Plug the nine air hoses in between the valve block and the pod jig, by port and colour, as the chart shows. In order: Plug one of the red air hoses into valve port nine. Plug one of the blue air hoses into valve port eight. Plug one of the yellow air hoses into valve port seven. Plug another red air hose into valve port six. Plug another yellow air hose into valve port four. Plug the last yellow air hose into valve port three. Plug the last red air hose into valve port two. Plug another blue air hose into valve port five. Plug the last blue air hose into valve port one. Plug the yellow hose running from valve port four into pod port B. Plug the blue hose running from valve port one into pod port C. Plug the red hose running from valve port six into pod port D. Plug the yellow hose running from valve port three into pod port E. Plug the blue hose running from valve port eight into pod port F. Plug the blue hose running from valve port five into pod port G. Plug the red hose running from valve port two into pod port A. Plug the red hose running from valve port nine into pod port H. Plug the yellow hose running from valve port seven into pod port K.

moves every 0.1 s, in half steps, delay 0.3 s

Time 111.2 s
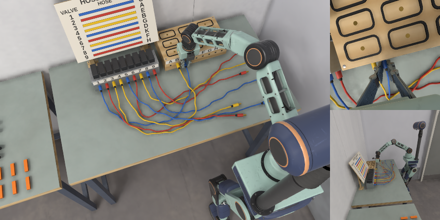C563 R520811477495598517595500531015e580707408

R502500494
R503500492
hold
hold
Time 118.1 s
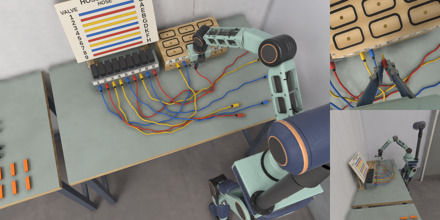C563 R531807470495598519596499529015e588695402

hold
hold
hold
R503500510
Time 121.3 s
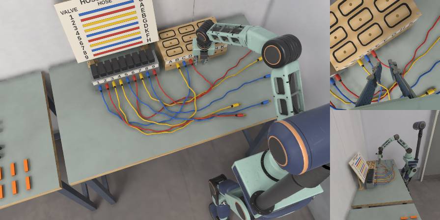C563 R540797467501598521600501495026e589688396

R570500423498560499500
R572504423498560499500
R570508423496560499500
R568512422497558497500e515480463
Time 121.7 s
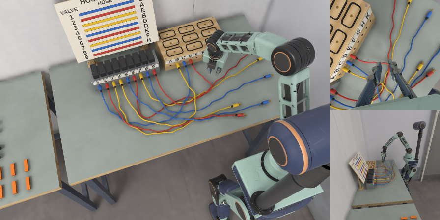C563 R555795451509598519588501452026e591677382

R570518423499560497500
R568522428498558499500
R553528440498546499500
R539532456499534497500
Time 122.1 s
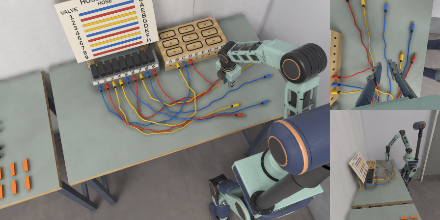C563 R570797434516598512559501419026e594671371

R521528476499518497500
R510520491
R503510497
hold
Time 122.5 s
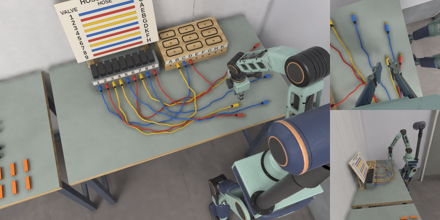C563 R581803422519598507530501405026e595669367

hold
R494520498
R486540497
R484552497
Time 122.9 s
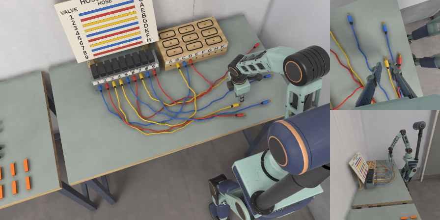C563 R582805421519598506530500405026e595669368

R488552498
R492544497
R496530499
R500516500
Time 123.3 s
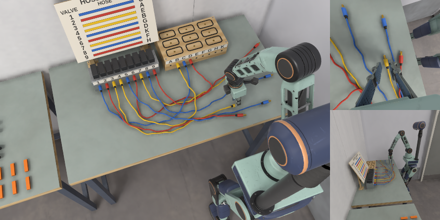C563 R579814421519598506530500405026e591672373

R500508500
hold
hold
R500502500500500500474
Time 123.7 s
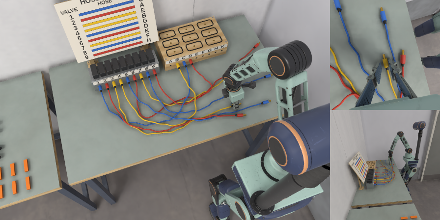C563 R578820421519598506530500405026e587676378

hold
hold
hold
hold
hold
